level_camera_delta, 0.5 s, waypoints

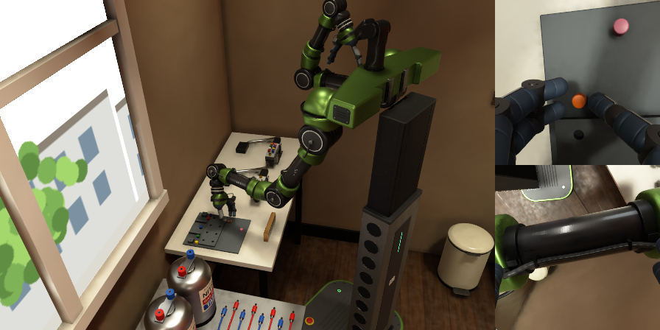R 372 710 1703, 0 100 0, -71 0 71, 126, tips 0 -75 146, 12 74 147, -12 74 147. L -152 1364 1517, 34 94 1, -41 15 -90, 18, tips 0 18 145, 12 -17 146, -12 -17 147. Base. Camera 2261, -3 58 82, 100 5 0

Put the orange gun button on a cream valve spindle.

R500500500 L500521500500498500499t500500500i500500500m500500500 B500500500
